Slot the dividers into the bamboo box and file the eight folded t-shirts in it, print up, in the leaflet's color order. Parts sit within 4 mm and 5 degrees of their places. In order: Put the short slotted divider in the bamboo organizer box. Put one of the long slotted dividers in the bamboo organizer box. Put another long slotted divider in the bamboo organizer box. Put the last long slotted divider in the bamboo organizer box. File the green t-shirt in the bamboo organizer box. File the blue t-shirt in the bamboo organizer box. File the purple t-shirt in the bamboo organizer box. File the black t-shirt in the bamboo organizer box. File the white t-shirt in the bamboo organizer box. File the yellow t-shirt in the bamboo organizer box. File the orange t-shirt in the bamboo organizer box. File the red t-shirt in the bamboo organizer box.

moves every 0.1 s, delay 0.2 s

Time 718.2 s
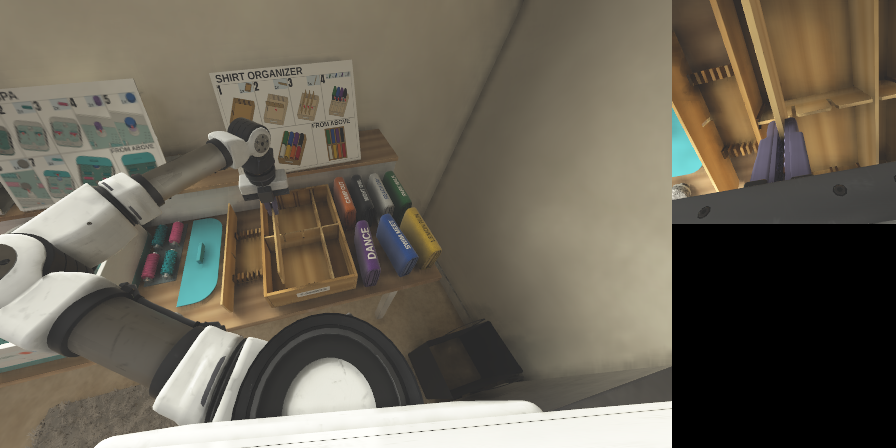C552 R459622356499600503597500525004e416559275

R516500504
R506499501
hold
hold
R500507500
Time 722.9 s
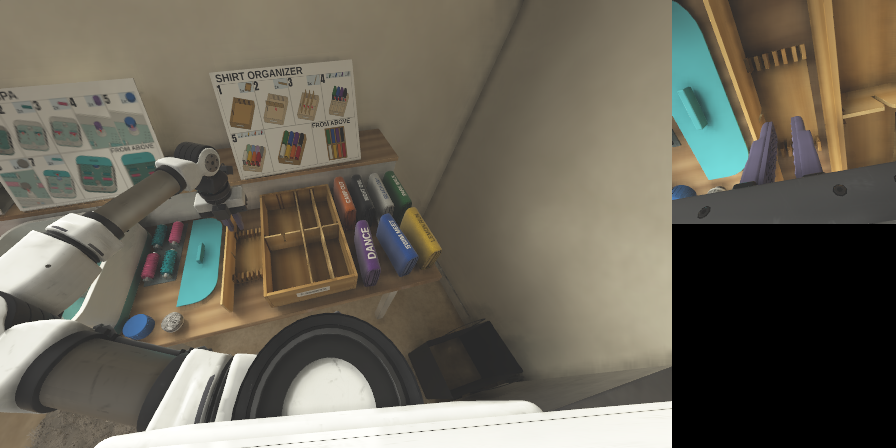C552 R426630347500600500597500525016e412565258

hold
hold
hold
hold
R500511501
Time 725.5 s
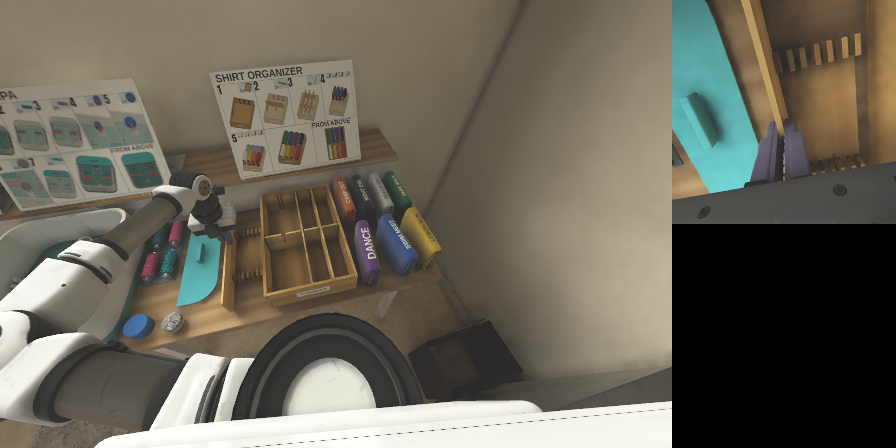C552 R417646345500600500597500525004e411573257

R500460500
R501455500
R505453501
R513458503
R529474507501500500500
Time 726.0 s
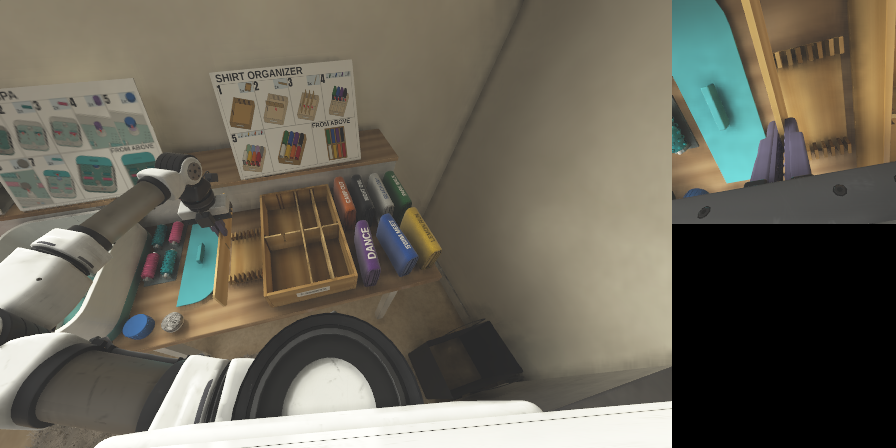C552 R417632345499600501597500525004e411566256

R544490511
R552500513501500500500
R553502513501500500500
R552502513502500500500
R550501512
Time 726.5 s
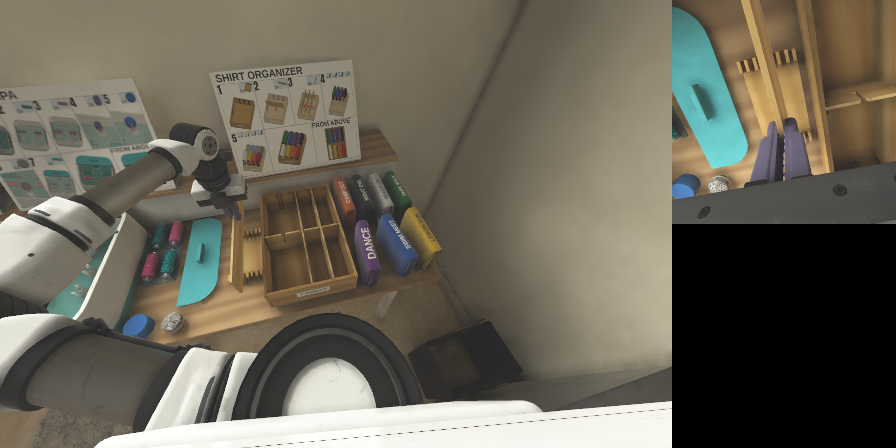C552 R434621349499600502597500525004e413559261

R542501510501500500500
R531501507501500500500
R517501504
hold
hold
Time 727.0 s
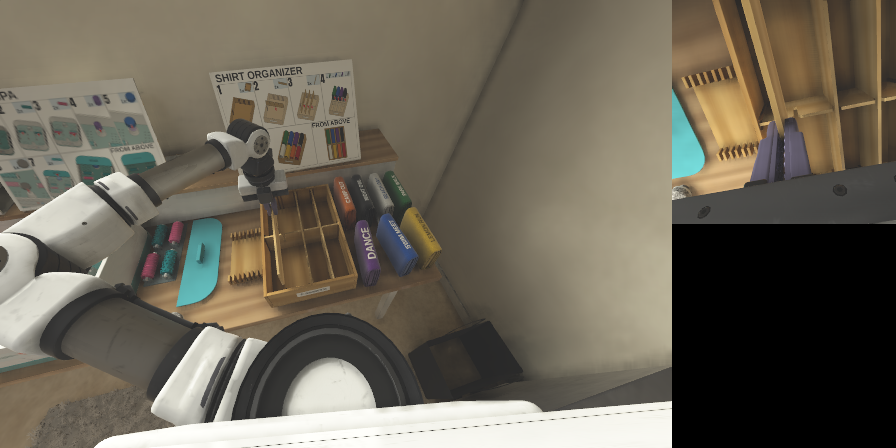C552 R456622355498600504597501525004e416557273

hold
R500507500
R501514500
R501517500
R500513499
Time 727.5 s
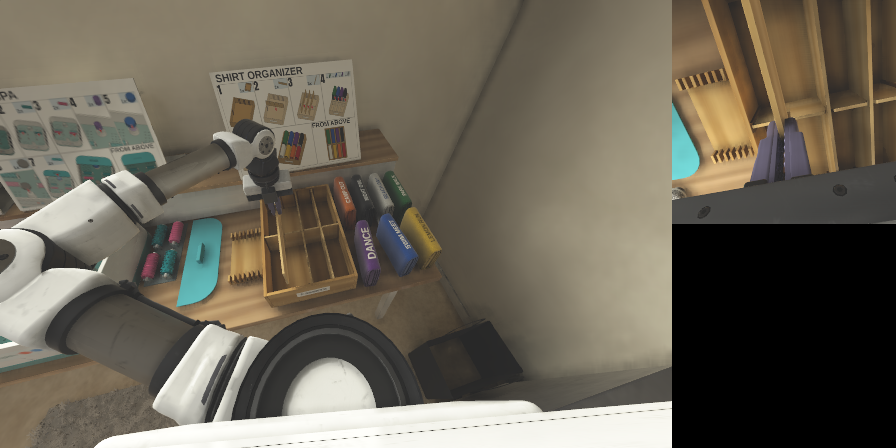C552 R458623356499600504597500525004e416558274

R500507497
R501503496
R501503497499500500500
R500505498497500499500
R500508499497500499500
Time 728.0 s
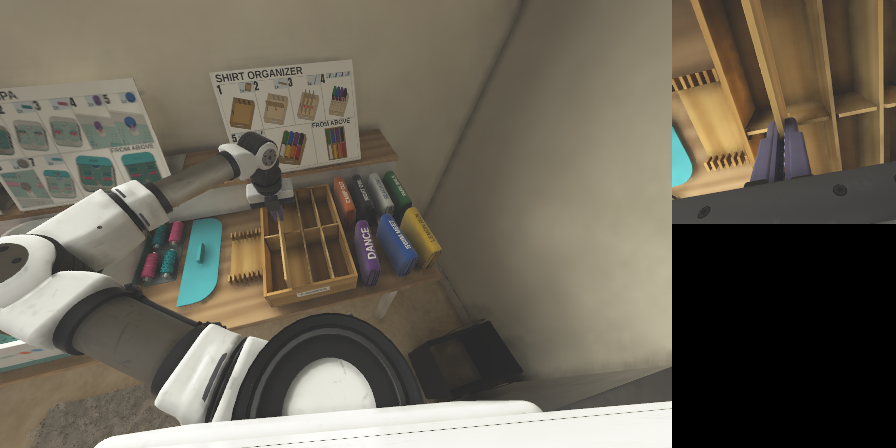C552 R458628355499600505597500525004e416561274

R500510499497500499500
R500515500
R500520500
R500524500
R500525500
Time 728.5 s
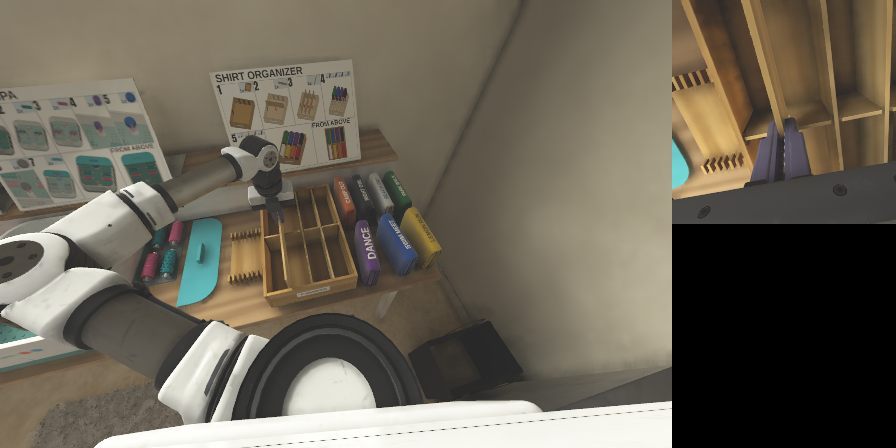C552 R458633355500600501597500525004e416563276

R500522500
R500517500
R500512500
R500508499
R500504500
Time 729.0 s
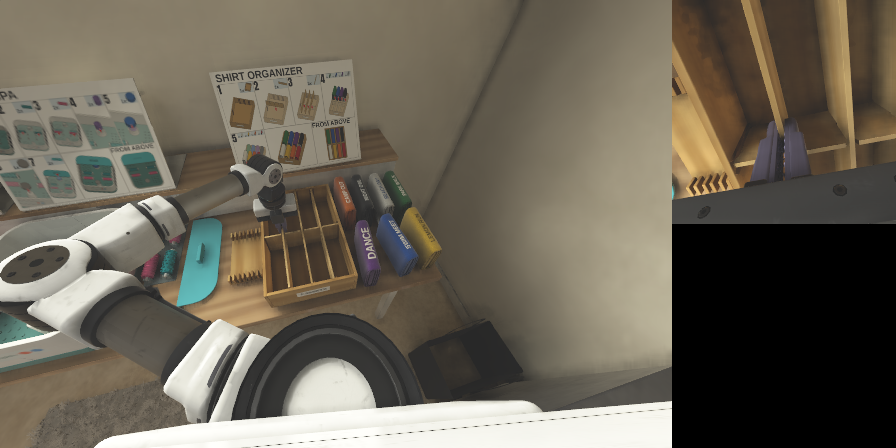C552 R458645356500600500597500525004e416569278

hold
hold
R500502500500500500512
R500501500
hold
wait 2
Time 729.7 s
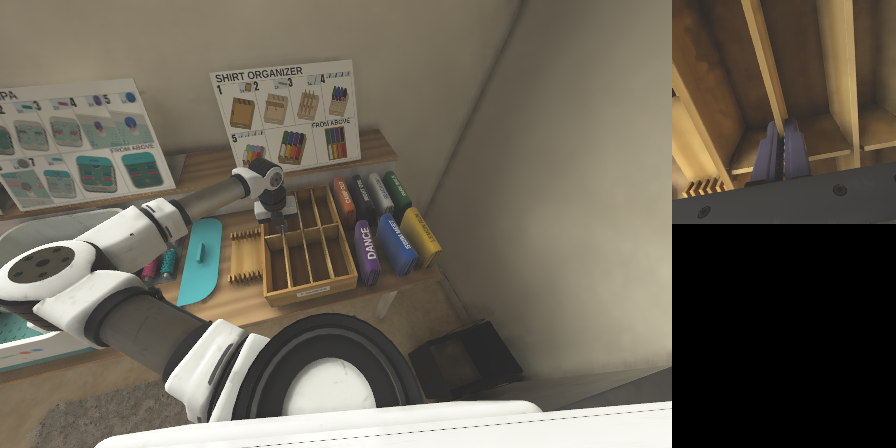C552 R458646356500600500597500525005e416570278

hold
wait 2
R500487500500500500534
R500473500
R500460500
R502456501
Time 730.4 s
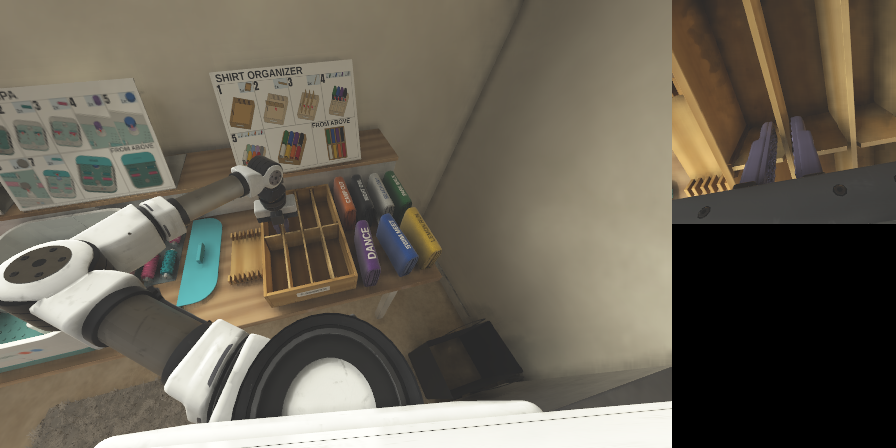C552 R458643356500600501597500525016e416569278

R514460505
R529470510
R542482514
R548490516
R551494517
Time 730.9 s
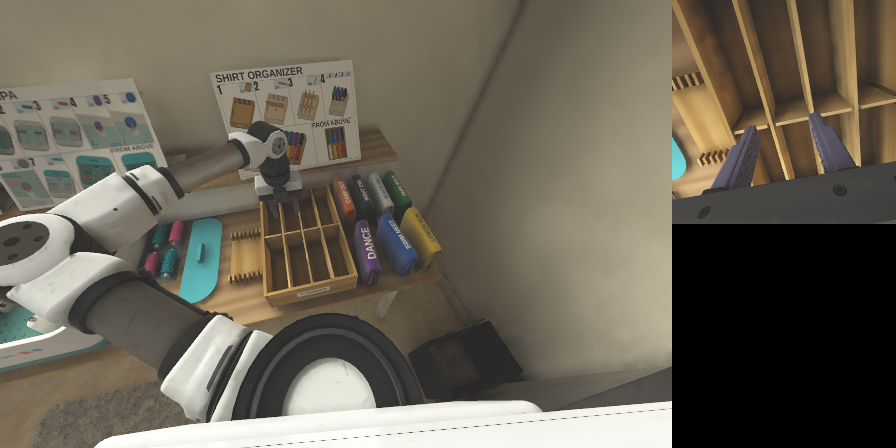C552 R469623359500600501597500525050e420558284

R551494517
R551494517500501500500
R551494518
R551494518
R551495517
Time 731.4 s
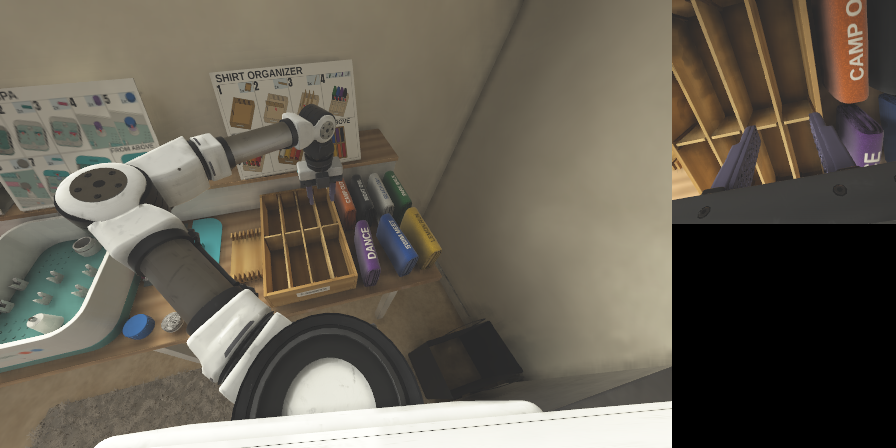C552 R492620367500600500597500524050e430556300

R551494517
R551494517
R550494517
R550495517
R551494517
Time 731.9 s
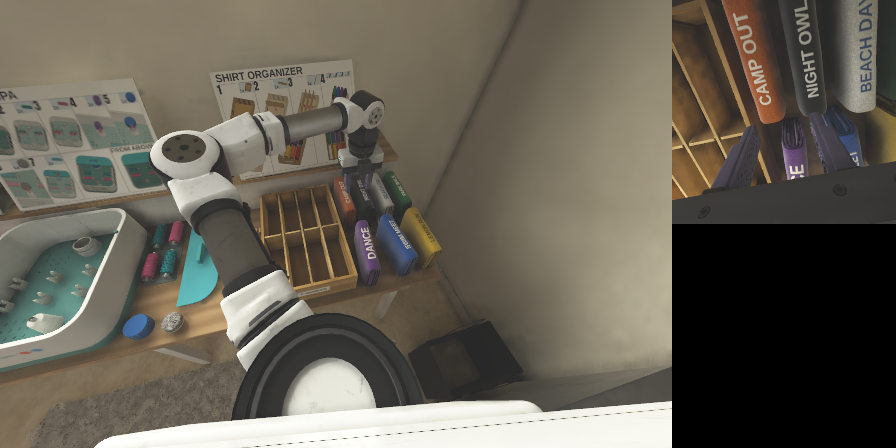C552 R519617377500600500597500524050e448555318

R551494517
R550494517
R548495517
R541496514
R530497510
